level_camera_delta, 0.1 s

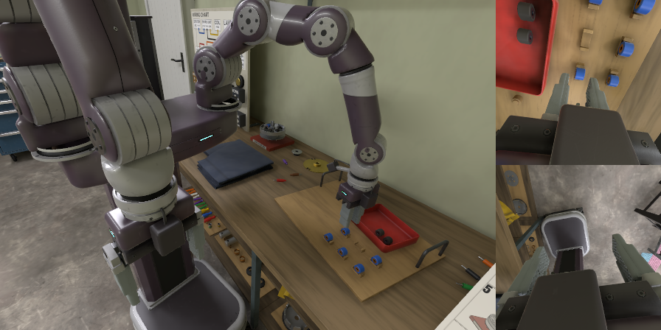R -118 319 236, 0 100 0, -72 0 -70, 94. L 288 487 519, 0 100 0, -91 0 -42, 28. Base. Camera 555, 0 51 86, 100 -1 0

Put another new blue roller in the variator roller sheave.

R501500500500500500500 L497503500500500501500 B500500500
